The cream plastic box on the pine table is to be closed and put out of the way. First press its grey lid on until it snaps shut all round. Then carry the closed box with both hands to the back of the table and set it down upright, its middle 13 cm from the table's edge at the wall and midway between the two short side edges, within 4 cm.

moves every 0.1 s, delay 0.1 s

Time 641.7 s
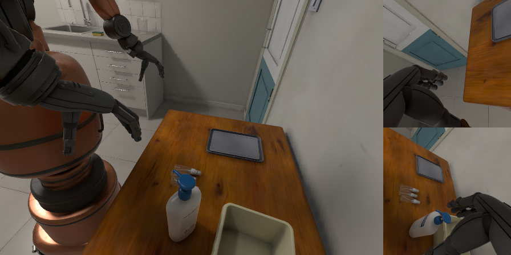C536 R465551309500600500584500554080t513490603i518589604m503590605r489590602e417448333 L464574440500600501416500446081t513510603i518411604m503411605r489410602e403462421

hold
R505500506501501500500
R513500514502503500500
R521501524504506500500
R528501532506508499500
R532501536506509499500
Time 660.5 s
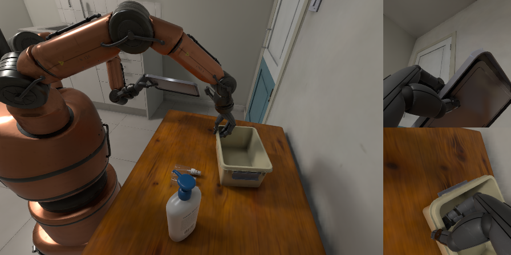C536 R533610396463592489588539525009t513526604i514548605m504547605r490541600e467519374 L465589459594500467483586451000t513467604i518457606m504457604r489458602e393558508

R482501529500493501500 L500501499539500485500
R483501527500493501500 L500499499528500489500
R485500523500494501500 L500499500513500495500
R490500515500496501500
R496501507t498529486i503483492m500495497
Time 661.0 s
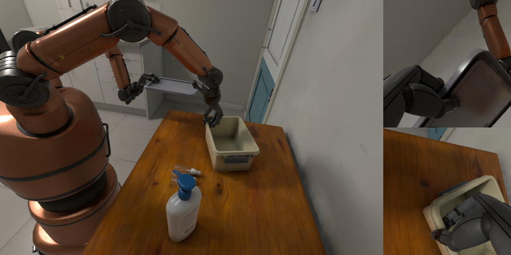C536 R524611410464592484585539536009t513526604i514548605m504547605r490541600e463514381 L465589458594500467500600501000t513467604i518457606m503457604r490458602e394553507

R499501501
hold
hold
Rt498516495i500491497m500498499
Rt501500500i499500500m500500501
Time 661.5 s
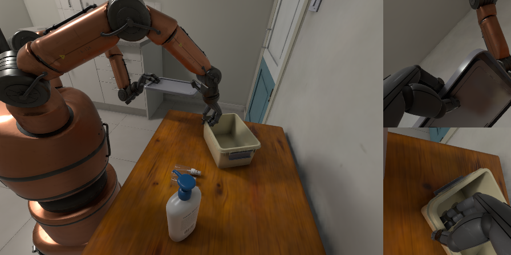C536 R524611411464592484585539536009t513525604i517548605m504547604r490541600e463513382 L465589458594500466500600500000t513467604i518457606m503457604r490458602e394553507

Rt501498500i499503500m500502500r500502500
Rt501497499i499505500m500505500r500504500
R500500499500500500500t500492499i500511500m500511500r499517501
Rt499489500i501514500m500512501r500519501
Rt499494500i501510500m500510501r500515501
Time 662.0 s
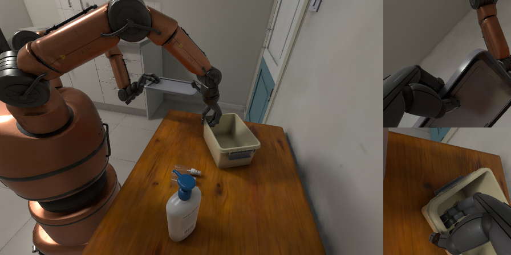C536 R524611410464592484584540537023t513519604i516556605m503554604r489551601e463514382 L465589458594500466500600500000t513467604i518457606m503457604r490458602e394553507

Ri501504500r500508501
Rt500501500m500503500
hold
R499494500
R499484500t500501500
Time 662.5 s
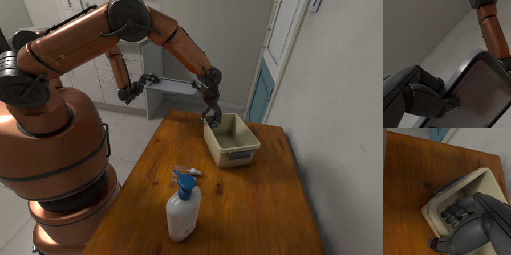C536 R524611410464592484584540537035t513515604i517563605m503562605r489563602e463514382 L465589458594500466500600500000t513467604i518457606m503457604r490458602e394553507

R499475499500499500500
R499469499501497501500 Lt501473486
R497466498502494502500
R496464496503491503500
R495463496503489504500
